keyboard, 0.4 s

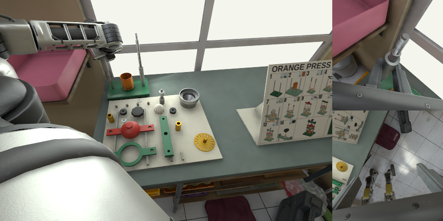R 466 132 130, 0 100 0, 75 0 -66, 110. L -275 337 619, -49 64 59, 77 0 64, 20. Base. Head 41 48. Camera 539, 0 74 67, 100 0 0

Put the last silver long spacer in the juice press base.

L> f78 s1 x20
